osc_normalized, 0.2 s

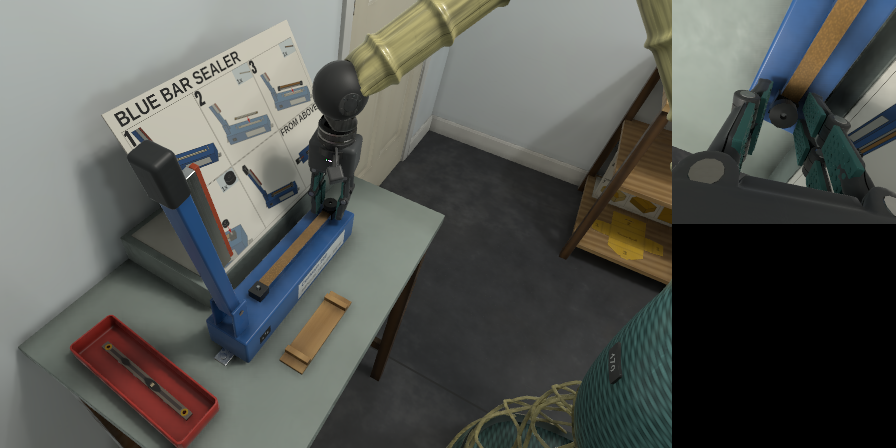R 712 -107 97, 0 0 -100, 99 11 0, 34. Camera 503 452 657, 23 -66 -72, -91 -40 8

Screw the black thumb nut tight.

[0.000, -0.001, 0.000, -0.002, -0.003, 0.643, 0.38]
